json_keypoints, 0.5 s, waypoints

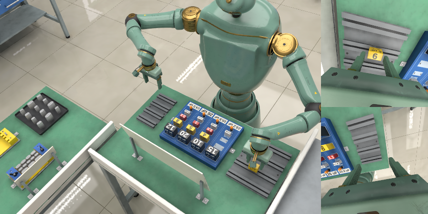R 396 -296 165, 0 0 -100, -6 -100 0, 80. L 505 327 65, -1 0 -100, -6 -100 0, 52. Base. Camera 1229 506 1333, -47 -44 -76, -57 81 -12
{"right": {"points": [396.2, -296.0, 284.9, 398.5, -245.9, 165.1, 392.8, -345.5, 164.8]}, "left": {"points": [506.3, 326.3, 185.2, 502.9, 290.5, 65.2, 507.3, 362.5, 65.2]}, "base": [0.0, 0.0, 0.000]}

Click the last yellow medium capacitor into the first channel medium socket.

{"right": {"points": [396.3, -296.1, 284.8, 398.6, -246.0, 164.9, 392.9, -345.6, 164.7]}, "left": {"points": [507.4, 325.6, 163.0, 505.4, 309.9, 42.9, 507.3, 342.0, 43.0]}}
